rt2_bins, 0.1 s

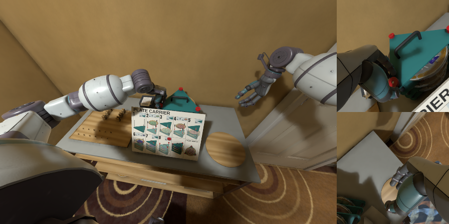R 748 -171 290, -34 63 -70, 30 -63 -71, 44, tips 22 26 153, 30 90 154, 6 90 154. L 608 281 221, 0 -2 -100, -100 1 0, 36, tips 21 -30 153, 30 -86 155, 5 -87 155. Base. Head 22 46. Camera 119 30 708, 65 26 -72, 37 -93 0

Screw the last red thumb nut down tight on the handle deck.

0 128 128 128 128 128 128 161 128 128 128 128 128 128 128 128 128 128 129 128 127 127 160 177 128 128 128 128 128 128 128 128 128 128 128 128 128 128
